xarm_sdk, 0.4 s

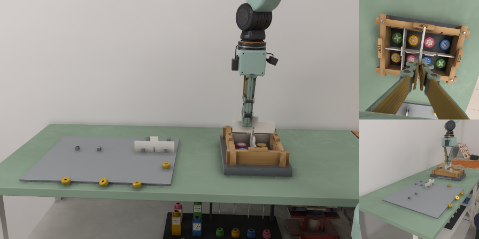R 573 -177 139, 1 1 -100, -60 80 0, 3. Base. Camera -93 950 530, 62 -73 -29, -76 -65 0
arm.set_servo_cartesian([573.2, -177.4, 139.3, -179.9, 0.8, -142.8])
arm.set_gripper_position(14)
base.move(0.0, 0.0, 0.0)

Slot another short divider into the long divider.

arm.set_servo_cartesian([573.0, -178.1, 135.2, -179.9, 0.8, -142.3])
arm.set_gripper_position(0)
base.move(0.1, 0.0, 0.0)
